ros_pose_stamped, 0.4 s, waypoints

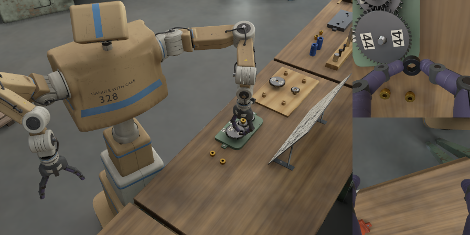R 316 -354 237, 0 0 -100, 0 100 0, 126, tips 0 -74 146, 0 74 147. L 342 421 95, 0 0 -100, 93 37 0, 19, tips 0 19 145, 0 -17 145. Base. Camera 1239 -347 1308, -65 33 -69, 50 86 -6
right_pose: {position: {x: 0.3155, y: -0.3544, z: 0.2370}, orientation: {x: 0.000, y: -1.000, z: -0.001, w: 0.001}}
right_gripper: {position: 0.1261}
right_thumb: {thumb_x: 0.0000, thumb_y: -0.0744, thumb_z: 0.1461}
right_index: {index_x: 0.0000, index_y: 0.0737, index_z: 0.1467}
left_pose: {position: {x: 0.3419, y: 0.4210, z: 0.0949}, orientation: {x: 0.562, y: 0.827, z: -0.001, w: 0.001}}
left_gripper: {position: 0.0188}
left_thumb: {thumb_x: 0.0000, thumb_y: 0.0186, thumb_z: 0.1450}
left_index: {index_x: 0.0000, index_y: -0.0168, index_z: 0.1452}
base: {forward: 0.0000, left: 0.0000, turn_left: 0.000}

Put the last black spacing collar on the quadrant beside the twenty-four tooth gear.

right_pose: {position: {x: 0.3153, y: -0.3538, z: 0.2372}, orientation: {x: 0.000, y: -1.000, z: 0.000, w: 0.001}}
left_pose: {position: {x: 0.2679, y: 0.5146, z: 0.0939}, orientation: {x: 0.562, y: 0.827, z: -0.001, w: -0.002}}
left_gripper: {position: 0.0043}
left_thumb: {thumb_x: 0.0000, thumb_y: 0.0074, thumb_z: 0.1411}
left_index: {index_x: 0.0000, index_y: -0.0013, index_z: 0.1387}
base: {forward: 0.0000, left: 0.0001, turn_left: 0.000}
